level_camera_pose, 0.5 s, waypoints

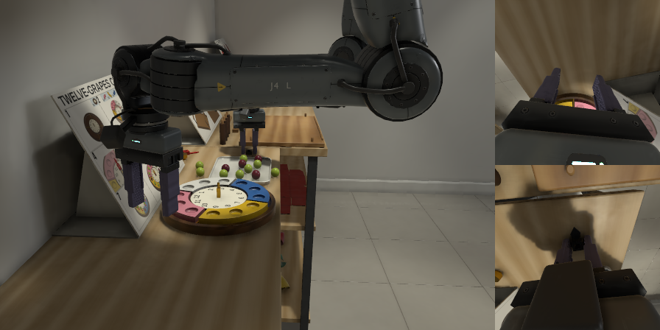R 4 388 1258, 0 100 0, 100 0 3, 25. L -152 280 625, 0 100 0, -88 0 47, 59. Base. Camera 403, 0 33 94, 100 0 0
R501597564500600500600500503025 L462570406500600500412500547059 B500500500

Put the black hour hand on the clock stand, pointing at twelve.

R501592564500600500600500504011 L462570406499600500412500548059
